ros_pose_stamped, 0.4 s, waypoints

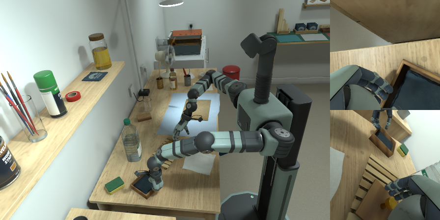R 406 -254 882, 0 0 -100, 88 47 0, 81, tips 13 -10 103, 18 89 104, 3 90 105, -11 90 102. L 627 39 840, 32 -64 -69, 36 -60 72, 22, tips 12 -22 104, 18 -57 105, 3 -56 105, -11 -57 102. Base. Camera 557 914 1858, -5 -84 -54, -99 12 -10
right_pose: {position: {x: 0.4064, y: -0.2536, z: 0.8820}, orientation: {x: 0.516, y: 0.857, z: -0.001, w: 0.000}}
right_gripper: {position: 0.0806}
right_thumb: {thumb_x: 0.0128, thumb_y: -0.0102, thumb_z: 0.1034}
right_index: {index_x: 0.0178, index_y: 0.0888, index_z: 0.1041}
right_middle: {middle_x: 0.0033, middle_y: 0.0896, middle_z: 0.1054}
right_ring: {ring_x: -0.0110, ring_y: 0.0898, ring_z: 0.1021}
left_pose: {position: {x: 0.6266, y: 0.0390, z: 0.8397}, orientation: {x: 0.890, y: 0.235, z: 0.081, w: 0.382}}
left_gripper: {position: 0.0222}
left_thumb: {thumb_x: 0.0125, thumb_y: -0.0218, thumb_z: 0.1041}
left_index: {index_x: 0.0180, index_y: -0.0568, index_z: 0.1052}
left_middle: {middle_x: 0.0034, middle_y: -0.0564, middle_z: 0.1051}
left_ring: {ring_x: -0.0106, ring_y: -0.0575, ring_z: 0.1019}
base: {forward: 0.0000, left: 0.0000, turn_left: 0.000}

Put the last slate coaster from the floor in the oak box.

right_pose: {position: {x: 0.4066, y: -0.2537, z: 0.8818}, orientation: {x: 0.516, y: 0.857, z: -0.001, w: 0.000}}
right_thumb: {thumb_x: 0.0127, thumb_y: -0.0100, thumb_z: 0.1037}
right_index: {index_x: 0.0177, index_y: 0.0887, index_z: 0.1049}
right_middle: {middle_x: 0.0033, middle_y: 0.0898, middle_z: 0.1054}
right_ring: {ring_x: -0.0109, ring_y: 0.0891, ring_z: 0.1022}
left_pose: {position: {x: 0.6255, y: 0.0405, z: 0.8398}, orientation: {x: 0.890, y: 0.235, z: 0.081, w: 0.382}}
left_gripper: {position: 0.0224}
left_thumb: {thumb_x: 0.0124, thumb_y: -0.0215, thumb_z: 0.1045}
left_index: {index_x: 0.0176, index_y: -0.0571, index_z: 0.1051}
left_middle: {middle_x: 0.0036, middle_y: -0.0566, middle_z: 0.1049}
